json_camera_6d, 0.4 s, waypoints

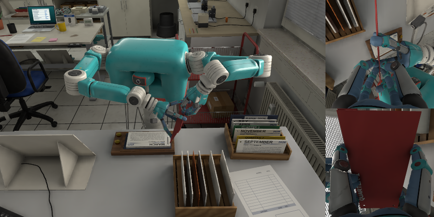R 79 49 1027, 88 46 7, -12 8 99, 126, tips 0 -82 117, 81 0 118, 0 80 119, -84 0 116. L 92 10 994, -46 65 61, -79 3 -61, 1, tips 0 7 122, 9 0 122, 0 -8 122, -7 0 123. Base. Camera 1583, -2 -82 -57
{"right": {"position": [0.079, 0.049, 1.027], "rotation": [-0.452, 0.883, -0.126, -0.119, 0.080, 0.990], "gripper": 0.126, "thumb": [0.000, -0.082, 0.117], "index": [0.081, 0.000, 0.118], "middle": [0.000, 0.080, 0.119], "ring": [-0.084, 0.000, 0.116]}, "left": {"position": [0.092, 0.010, 0.994], "rotation": [0.412, 0.764, -0.497, -0.789, 0.026, -0.613], "gripper": 0.001, "thumb": [0.000, 0.007, 0.122], "index": [0.009, 0.000, 0.122], "middle": [0.000, -0.008, 0.122], "ring": [-0.007, 0.000, 0.123]}, "base": [0.000, 0.000, 0.000]}

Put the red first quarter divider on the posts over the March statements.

{"right": {"position": [0.080, 0.050, 1.028], "rotation": [-0.455, 0.881, -0.128, -0.124, 0.080, 0.989], "gripper": 0.126, "thumb": [0.000, -0.071, 0.123], "index": [0.065, -0.001, 0.124], "middle": [0.000, 0.067, 0.124], "ring": [-0.068, -0.001, 0.124]}, "left": {"position": [0.093, 0.006, 0.992], "rotation": [0.409, 0.764, -0.498, -0.790, 0.024, -0.613], "gripper": 0.004, "thumb": [0.000, 0.009, 0.123], "index": [0.011, 0.000, 0.122], "middle": [0.000, -0.010, 0.122], "ring": [-0.009, 0.000, 0.123]}, "base": [0.000, 0.000, 0.000]}
